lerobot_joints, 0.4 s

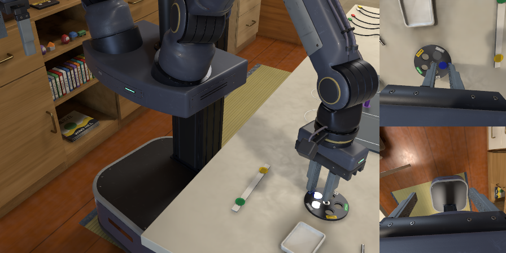R joints -34 38 9 75 -20 82 47, 443 47 218, 0 0 -100, 0 -100 0, 110. L joints 61 23 -14 91 0 48 -80, 195 639 21, 0 0 -100, -14 -99 0, 24. Torso joints 407. Camera 752 835 553, -59 -56 -59, -69 72 0
{"right_j1.pos": -34.3, "right_j2.pos": 38.3, "right_j3.pos": 8.6, "right_j4.pos": 75.0, "right_j5.pos": -20.3, "right_j6.pos": 81.5, "right_j7.pos": 47.3, "right_grip.pos": 100, "left_j1.pos": 60.6, "left_j2.pos": 22.5, "left_j3.pos": -14.3, "left_j4.pos": 90.5, "left_j5.pos": -0.4, "left_j6.pos": 48.1, "left_j7.pos": -80.5, "left_grip.pos": 22, "t1.pos": 406.9}

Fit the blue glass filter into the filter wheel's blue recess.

{"right_j1.pos": -34.3, "right_j2.pos": 38.3, "right_j3.pos": 8.6, "right_j4.pos": 75.0, "right_j5.pos": -20.3, "right_j6.pos": 81.5, "right_j7.pos": 47.3, "right_grip.pos": 100, "left_j1.pos": 58.9, "left_j2.pos": 17.1, "left_j3.pos": -14.8, "left_j4.pos": 88.2, "left_j5.pos": -2.0, "left_j6.pos": 55.9, "left_j7.pos": -79.3, "left_grip.pos": 63, "t1.pos": 407.0}
